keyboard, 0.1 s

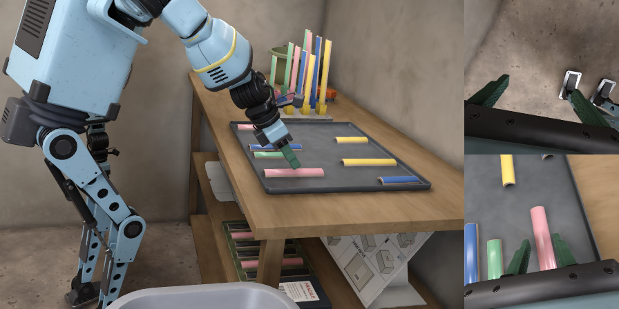R 176 420 982, 57 82 11, 18 0 -98, 41. L -500 908 1693, 1 100 0, 61 0 -79, 110. Base. Camera 1287, 3 39 92, 100 -7 0

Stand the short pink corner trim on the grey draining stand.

R> d3 f8 w1
